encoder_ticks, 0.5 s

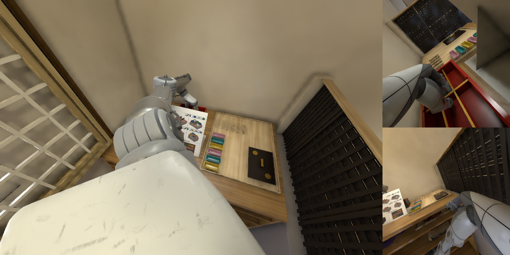R joints -59 5 10 137 91 -68 -27, 139 -165 125, 0 85 -52, 99 8 14, 104, tips 9 -10 133, 25 112 135, 6 113 135, -11 113 131. L joints 24 71 -37 30 132 -76 -102, 415 756 91, -2 -4 -100, -69 73 -2, 14, tips 16 -35 134, 25 -66 135, 7 -65 135, -11 -47 60. Torso joints 918. Base. Head 64 48. Camera 86 74 765, 29 60 -75, 90 -43 0
1372,2105,2158,3612,3084,1271,1736,104,9,-10,133,25,112,135,6,113,135,-11,113,131,2320,2859,1627,2393,3555,1182,888,14,16,-35,134,25,-66,135,7,-65,135,-11,-47,60,918,0,0,2048,2779,2598

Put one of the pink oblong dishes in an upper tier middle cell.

1372,2105,2159,3613,3085,1270,1737,104,9,-10,133,25,112,135,7,113,135,-11,113,131,2215,3083,1587,2734,3687,1361,1090,14,16,-36,134,25,-66,135,7,-65,135,-11,-46,60,917,0,0,2048,2779,2598
